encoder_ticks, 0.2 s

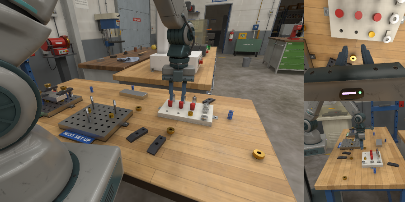R joints 32 30 -2 112 2 38 -30, 452 -260 105, 0 0 -100, -8 -100 0, 32. Torso joints 542. Base. Camera -71 -238 342, 89 13 -44, 13 -99 -3
2415,2395,2028,3318,2068,2478,1702,32,542,0,0,2048

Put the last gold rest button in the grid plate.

2460,2466,2028,3248,2069,2474,1657,32,543,0,0,2048
